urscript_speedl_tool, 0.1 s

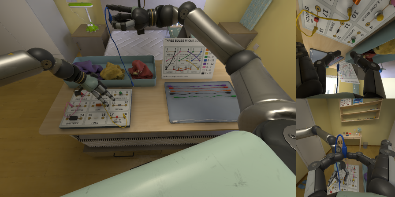R -144 189 501, -97 0 -25, -25 0 97, 5, tips 0 -13 129, 23 91 139, 0 9 130, -23 88 141. L -242 509 425, 44 86 25, -49 0 87, 23, tips 0 21 145, 23 -101 130, 0 -20 147, -23 -100 131. Base. Head -19 54. Camera 686, 0 81 58, 100 0 0

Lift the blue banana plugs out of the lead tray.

speedl(in_tool([0.000, 0.000, 0.000, 0.00, 0.00, 0.00]), a=5) # right
rq_move(255) # right
set_thumb([0.000, 0.000, 0.000]) # right
set_index([0.000, 0.000, 0.000]) # right
set_middle([0.000, 0.000, 0.000]) # right
set_ring([0.000, 0.000, 0.000]) # right
speedl(in_tool([0.000, 0.000, 0.000, 0.00, 0.00, 0.00]), a=5) # left
rq_move(208) # left
set_thumb([0.000, 0.000, 0.000]) # left
set_index([0.000, 0.000, 0.000]) # left
set_middle([0.000, 0.000, 0.000]) # left
set_ring([0.000, 0.000, 0.000]) # left
set_base([0.000, 0.000, 0.00])
set_head([0.00, 0.00])
